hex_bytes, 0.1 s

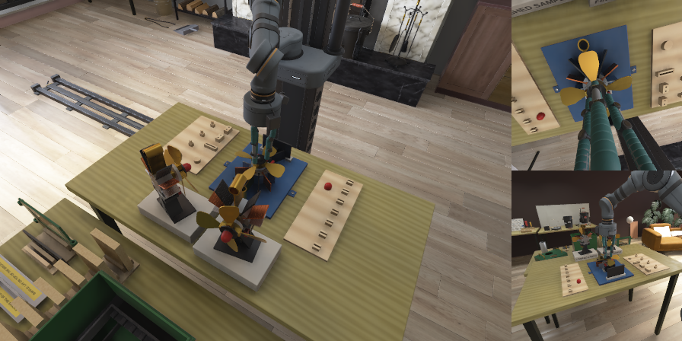R 18 638 667, -3 100 -4, -100 -2 4, 33. Base. Camera 745, 1 73 69, 100 -1 0

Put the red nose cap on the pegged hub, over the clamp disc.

800800800800800800BD5800800800
